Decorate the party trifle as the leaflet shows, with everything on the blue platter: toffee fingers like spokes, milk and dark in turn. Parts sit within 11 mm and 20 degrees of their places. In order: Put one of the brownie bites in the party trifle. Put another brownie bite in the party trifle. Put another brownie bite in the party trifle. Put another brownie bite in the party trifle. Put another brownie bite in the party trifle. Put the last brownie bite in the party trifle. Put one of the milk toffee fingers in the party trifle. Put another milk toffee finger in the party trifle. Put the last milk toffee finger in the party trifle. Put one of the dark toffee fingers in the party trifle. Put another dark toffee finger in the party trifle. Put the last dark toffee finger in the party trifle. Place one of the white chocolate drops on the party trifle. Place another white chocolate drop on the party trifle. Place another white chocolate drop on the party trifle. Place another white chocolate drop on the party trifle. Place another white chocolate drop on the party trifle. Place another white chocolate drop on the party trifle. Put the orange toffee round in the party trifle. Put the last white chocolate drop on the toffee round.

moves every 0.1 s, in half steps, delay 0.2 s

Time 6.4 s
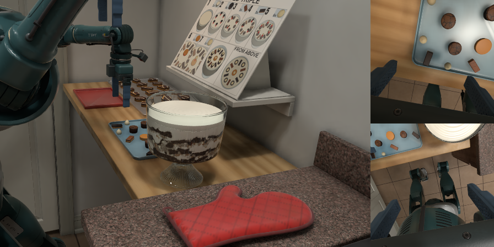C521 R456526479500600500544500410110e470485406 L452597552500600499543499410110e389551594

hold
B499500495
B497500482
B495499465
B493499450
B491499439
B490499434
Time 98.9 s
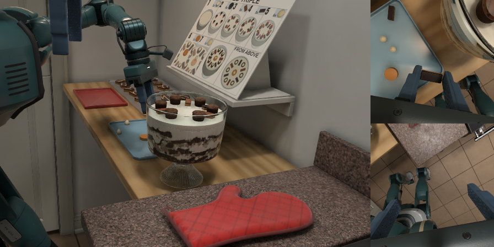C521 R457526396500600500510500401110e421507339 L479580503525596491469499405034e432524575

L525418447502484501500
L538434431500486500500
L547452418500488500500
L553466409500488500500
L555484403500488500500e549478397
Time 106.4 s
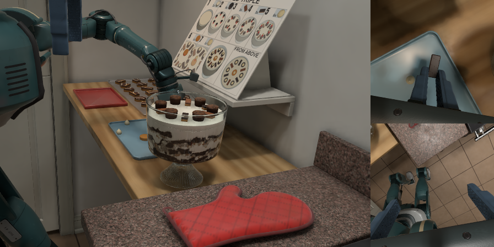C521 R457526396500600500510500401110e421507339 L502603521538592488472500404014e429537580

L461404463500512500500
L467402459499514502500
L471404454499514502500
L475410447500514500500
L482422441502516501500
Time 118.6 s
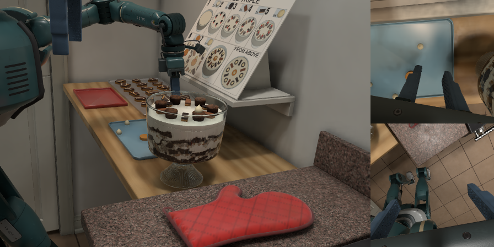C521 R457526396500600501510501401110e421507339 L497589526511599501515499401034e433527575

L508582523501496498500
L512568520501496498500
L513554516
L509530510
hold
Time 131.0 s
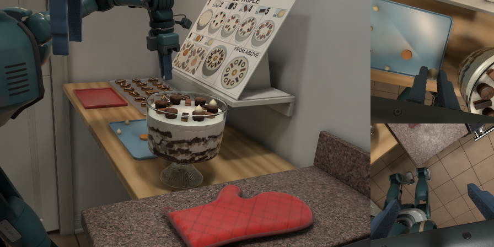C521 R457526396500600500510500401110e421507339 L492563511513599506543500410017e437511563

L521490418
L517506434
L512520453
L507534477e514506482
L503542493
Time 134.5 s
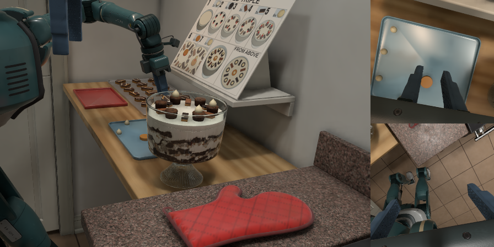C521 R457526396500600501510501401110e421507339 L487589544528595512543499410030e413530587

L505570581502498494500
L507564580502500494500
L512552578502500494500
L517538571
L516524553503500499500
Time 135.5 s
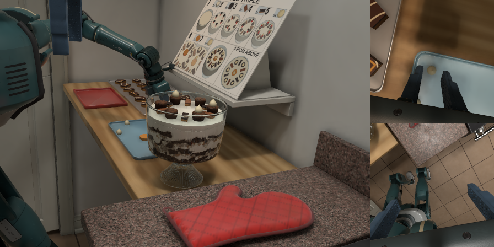C521 R457526396500600501510501401110e421507339 L491612575534593516543499410030e404540592

L506536500
L506538502
L505526504500500500485
L502516501
L502508501
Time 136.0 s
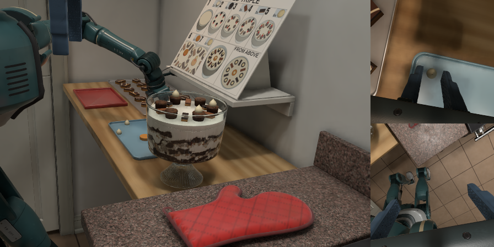C521 R457526396500600500510500401110e421507339 L492618575534593516543499410030e407542591

hold
hold
hold
L497494501
L494484500
L493470497
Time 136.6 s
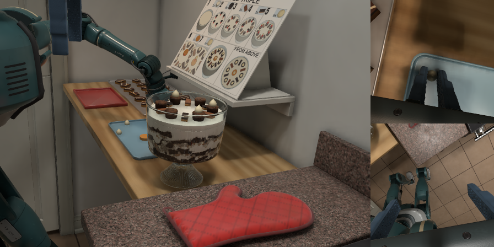C521 R457526396500600500510500401110e421507339 L492619575534593516543499410017e407542591

L490458492
L485452473
L478450451
L477444433501500498500
L481436424
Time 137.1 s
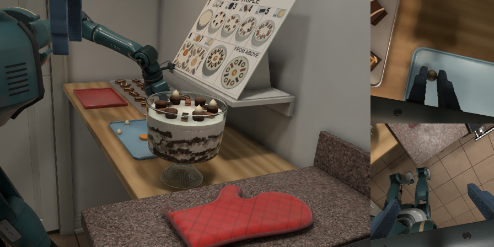C521 R457526396500600500510500401110e421507339 L488608570534593516543499410017e403540592

L485432417
L491430413
L496432412
L498434413e553454474
L498434411e555448468
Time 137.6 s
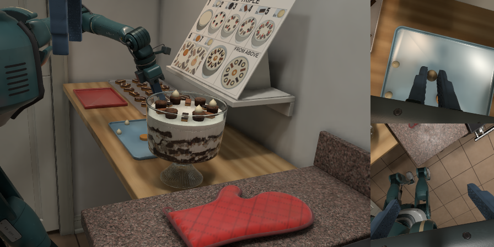C521 R457526396500600500510500401110e421507339 L485590548535592516543499410017e410534589

L501434410e558448461
L502436408e561448453
L503438409e559448448
L505440405e561450438
L506446403499500502500e557452432
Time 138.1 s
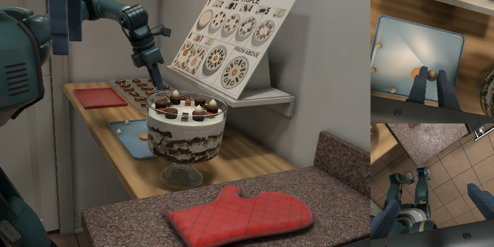C521 R457526396500600500510500401110e421507339 L485573523535592516543500410017e425520578

L507450400e554452427
L508454398e550456421
L508464398e548462416
L510472397e545470412
L512482399e541478413
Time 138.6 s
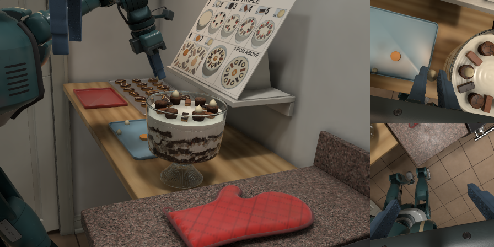C521 R457526396500600500510500401110e421507339 L487560497533593516544500410017e440508558

L510496409e533488421
L509512428e527498437
L507524449e522506455
L505536472e518512477
L501542492e513516494
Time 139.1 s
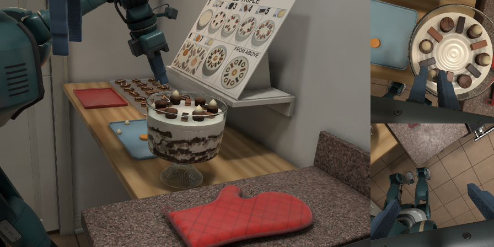C521 R457526396500600500510500401110e421507339 L489561475533593516544500410017e449505539

L500536500e507514503
L499526502e506510502
L500516500e504506501
L502508501e502502501
hold
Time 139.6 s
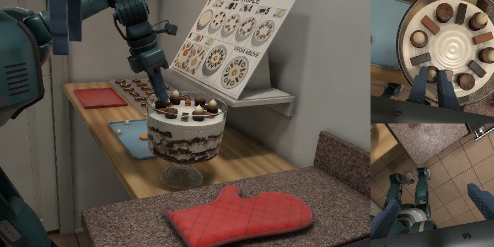C521 R457526396500600500510500401110e421507339 L489569474534593516543500410017e451508538

hold
hold
L500502500500500500507
hold
hold
hold
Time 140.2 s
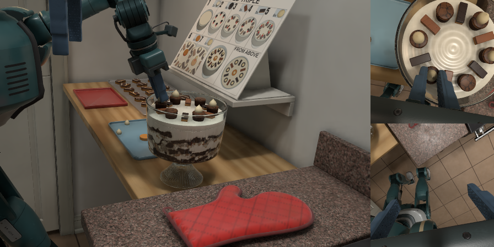C521 R457526396500600500510500401110e421507339 L489569474534593516543500410024e451509538

L500494500
L500488500
L499476502
L499464502
L496460509500496500500
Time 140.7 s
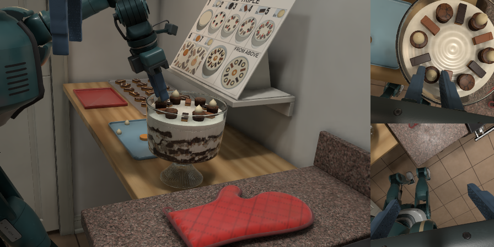C521 R457526396500600500510500401110e421507339 L489567474534593516543500410024e450508538

L494466526499486502500
L491478546499476504503
L487488561496470505500
L485498578495466507500
L483506588495464507500
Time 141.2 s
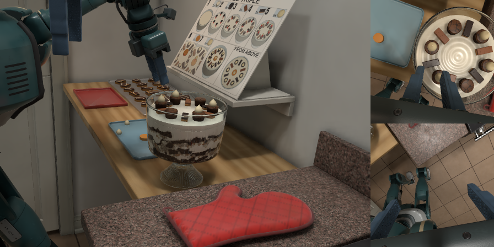C521 R457526396500600501510501401110e421507339 L487559483529594519557499418027e446505544

L481516593495464507500e466512566
L479524597493462508500e459516572
L480532600493462508500
L481540602493462506500
L483546599493464506500
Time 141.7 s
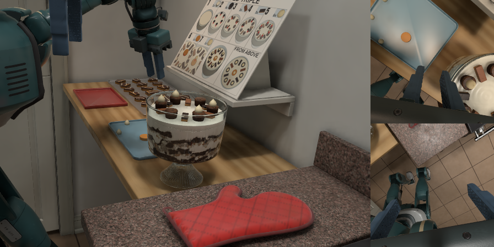C521 R457526396500600501510501401110e421507339 L482564508516596521581499442027e437510563

L483550599491462505500
L484554595490462505500
L485558593490462503500e445542553
L486562589492464503500
L487564587490464503500
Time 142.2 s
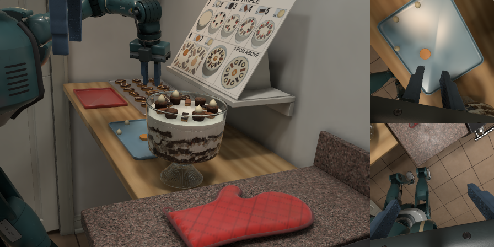C521 R457526396500600501510501401110e421507339 L478577534505599516596499473027e423522580

L489568584490462503500
L493570579491462501500
L493570572492464499500
L493568566492464499500
L496564561492462499500
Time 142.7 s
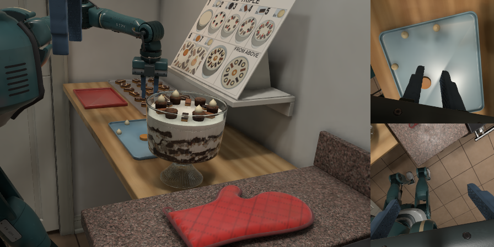C521 R457526396500600501510501401110e421507339 L475596556499600508600500507027e410534589

L498558555493462497500
L497552546493466497500
L497546535494470498500e488508504
L499530523496478499500
L502514512499488497500
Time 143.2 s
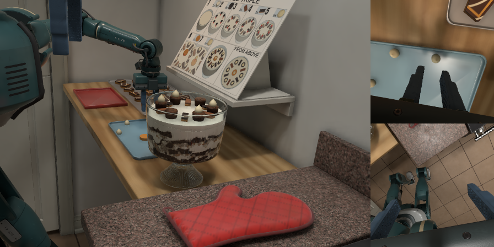C521 R457526396500600500510500401110e421507339 L474611570499600500592500539027e404540592

hold
hold
hold
L500518500
L500536500
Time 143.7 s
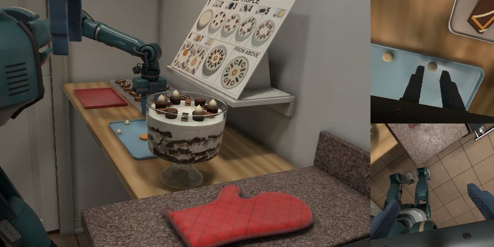C521 R457526396500600500510500401110e421507339 L474613571500600500590500544027e403540592

L500538500
L500526500
L500514500
L500506500
L500502500
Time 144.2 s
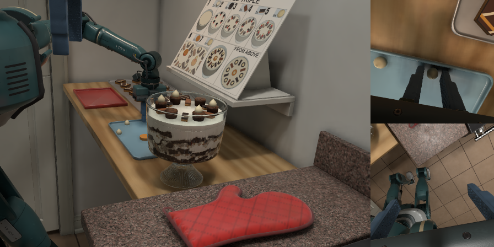C521 R457526396500600500510500401110e421507339 L474620571500600500590500544027e405541591

hold
L500500500500500500488
hold
hold
hold
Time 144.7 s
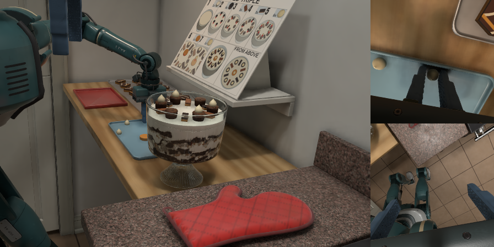C521 R457526396500600500510500401110e421507339 L474621571500600500590500544017e405541591

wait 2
L500494500
L499484502
L497468501
L499454497
L504444484500502500500
L508436469500506500500
